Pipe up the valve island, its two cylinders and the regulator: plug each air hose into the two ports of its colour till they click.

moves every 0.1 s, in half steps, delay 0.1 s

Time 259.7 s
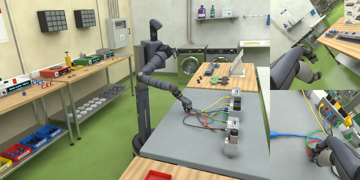C519 R590690646500600500595500470000t515538626i525553626m507554627r490540565l478540558e504626697 L620633918527594522436535432033t515477624i523429625m506430626r490460566l479461559e525642903

Rr500500497l501501498
Ri494487494r500500497l500501498
Rt504533485r500500497l500500498
Rt504534485r500500497l500500498
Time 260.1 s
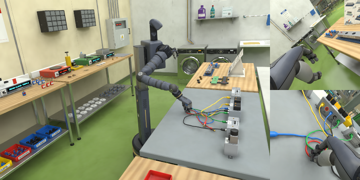C519 R589690646500600500595500470000t514540625i525549625m506553627r490540561l479540555e504626697 L620633918527594522435535432033t515477624i523429625m506430626r490460566l479461559e525642903

R499502501i496486494l500501498
R498494515499500499500r500501498l500501498e495512521
R497486532499496499500r500501498l500501498e492522538
R500480544493486498500m498483490e488510534
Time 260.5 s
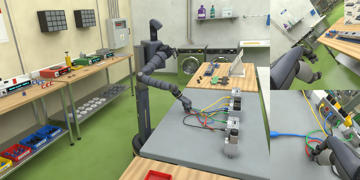C519 R589690647500600500595500470000t514541626i524547625m506553627r490540558l478541552e503627698 L620633917527594523435535432033t515477624i523429625m506430626r490460566l479461559e525642903

R508480550490472498500i496492496r500501499e487498521
R516484556487460498500e496508520 L499500501
R523488560487450498500m497482490r499502499e500508511
R530492565487438498500e500494489
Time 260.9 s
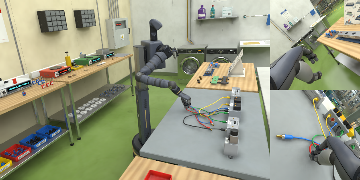C519 R591686657502600493599497489000t515542625i523546624m508553627r490541557l478542551e501629705 L620633918527594522436535432033t515477624i523429625m506430626r490460566l479461559e525642903

R534492569486430500500
R539494571487428501500
R543496569491428503500e537514460
R546498567496432504500e557552479
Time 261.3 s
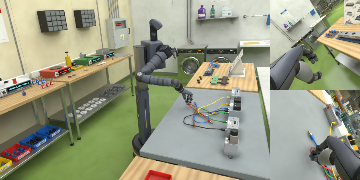C519 R598684672508598485592499538000t514543625i523546624m507553627r490542556l478542551e502627699 L620633917527594522435535432033t515477624i523429625m506430626r490460566l479461559e525642903

R549500567498440504500e565564491
R550500565500458503500e558548489
R550500563503476500500e547532489
R549500561506490497500e536526494
